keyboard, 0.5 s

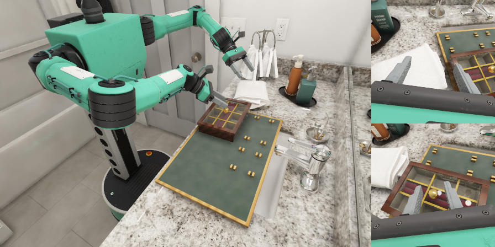R 127 472 711, 80 60 -2, -2 0 -100, 42. L 257 431 892, 50 62 -61, -77 0 -64, 82. Base. Camera 599, -4 63 77, 100 7 0

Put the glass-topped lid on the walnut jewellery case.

R> a61 r62 s27
